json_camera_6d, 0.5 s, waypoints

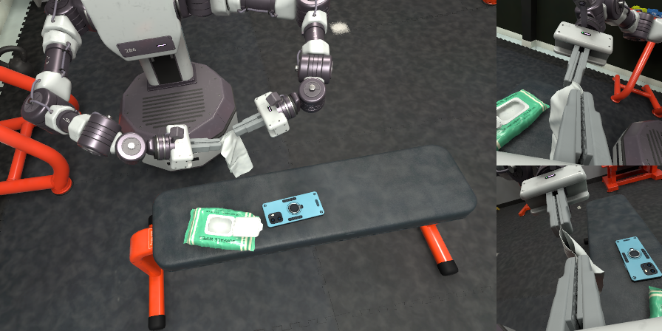R -68 -56 862, 94 -7 34, 26 81 -52, 1. L -42 -86 854, -91 41 6, -33 -79 52, 2. Camera 1301, -7 -53 -85
{"right": {"position": [-0.068, -0.056, 0.862], "rotation": [0.243, -0.575, -0.781, 0.255, 0.815, -0.521], "gripper": 0.001}, "left": {"position": [-0.042, -0.086, 0.854], "rotation": [-0.260, -0.455, -0.852, -0.327, -0.789, 0.520], "gripper": 0.002}}

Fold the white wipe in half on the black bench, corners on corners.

{"right": {"position": [-0.075, -0.084, 0.879], "rotation": [0.251, -0.511, -0.822, 0.001, 0.849, -0.528], "gripper": 0.000}, "left": {"position": [-0.043, -0.086, 0.854], "rotation": [-0.262, -0.455, -0.851, -0.326, -0.788, 0.522], "gripper": 0.001}}
